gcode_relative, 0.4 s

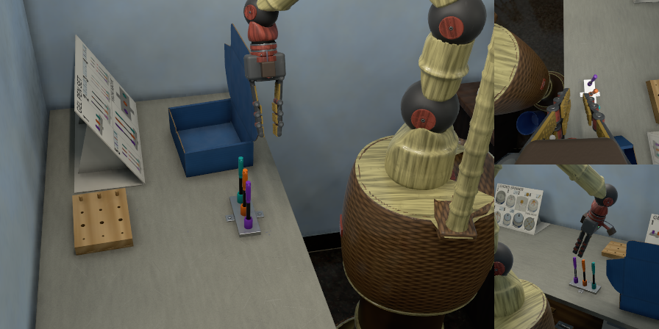R 396 -44 257, -10 40 -91, 97 25 1, 27. Base. Camera 367 1310 1193, 5 -79 -61, -100 -6 0

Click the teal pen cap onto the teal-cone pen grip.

M2
